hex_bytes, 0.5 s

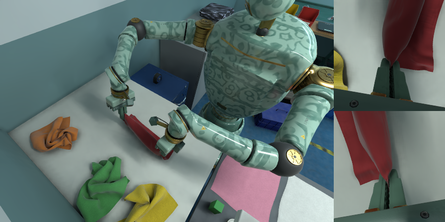R -178 569 399, -6 97 -21, -65 -20 -73, 3. L 14 568 229, -22 97 -9, 66 21 72, 3. Base. Camera 1405, 3 79 61, 100 -4 0

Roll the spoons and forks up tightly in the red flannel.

7DD8C49243A47E7787FE27DA73B91FC5E808874FC1800800800
